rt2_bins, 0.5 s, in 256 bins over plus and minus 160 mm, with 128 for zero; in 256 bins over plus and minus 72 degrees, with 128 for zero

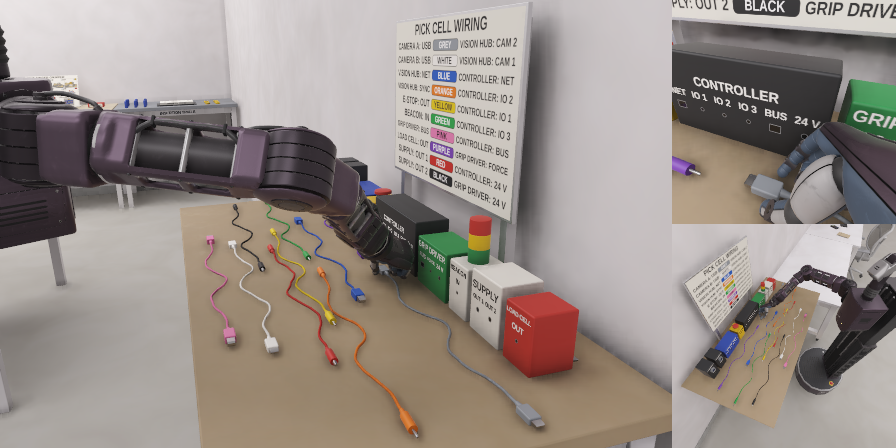R 620 -213 13, 25 54 -81, 91 -41 1, 15, tips 13 20 105, 13 59 105, 6 37 63, -8 34 55, -18 33 50. Base. Camera -98 -901 417, 62 72 -30, 75 -66 -2

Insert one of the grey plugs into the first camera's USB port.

0 128 129 127 128 128 128 234 128 132 128 128 124 128 128 128 128 128 128 128 128 128 128 128 128 128
